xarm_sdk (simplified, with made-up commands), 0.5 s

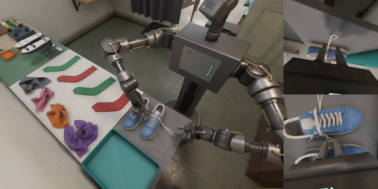R 475 -124 80, -7 33 -94, 98 19 0, 20. L 416 108 66, 12 -70 -71, 99 16 0, 30. Base. Camera 767 147 920, -41 -39 -83, -65 76 -4
right.set_servo_cartesian([475.3, -123.9, 80.5, 180.0, -19.9, 101.2])
right.set_gripper_position(157)
left.set_servo_cartesian([416.2, 107.5, 65.5, 179.6, 45.1, 98.8])
left.set_gripper_position(232)
base.move(0.0, 0.0, 0.0)

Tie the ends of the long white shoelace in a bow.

right.set_servo_cartesian([475.5, -129.5, 106.3, 179.9, -19.9, 101.2])
left.set_servo_cartesian([403.4, 131.3, 156.3, 179.4, 45.2, 98.3])
left.set_gripper_position(850)
